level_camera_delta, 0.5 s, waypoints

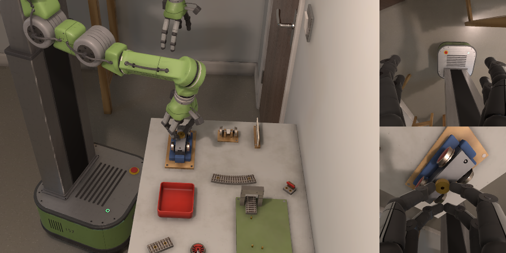R -31 1071 1161, -14 98 15, -76 -1 -65, 18, tips 19 -17 147, 18 17 146, -18 8 143, -18 -5 143. L -43 988 1567, 0 100 0, -38 0 -93, 126, tips 18 74 147, 18 -74 147, -18 -74 147, -18 74 147. Base. Camera 1148, 0 67 74, 100 -1 0

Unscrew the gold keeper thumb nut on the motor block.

R494500487501400500485t500510496i501485494m500497499r500503499 L500500500 B500500500
